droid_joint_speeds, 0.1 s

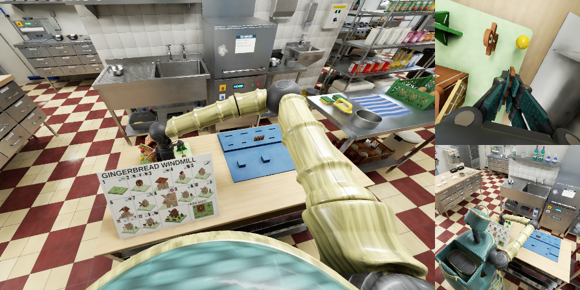R joints 96 12 71 101 92 72 -13, 644 154 924, 0 0 -100, -98 -18 0, 7. Torso joints 717. Base. Head -8 45. Camera 131 -11 1568, 70 -10 -71, -14 -99 0

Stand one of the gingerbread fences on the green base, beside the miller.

[-0.02, -0.01, -0.02, 0.00, -0.03, -0.02, 0.02, 1.00, 0.000, 0.000, 0.000, 0.00, 0.00, 0.00]
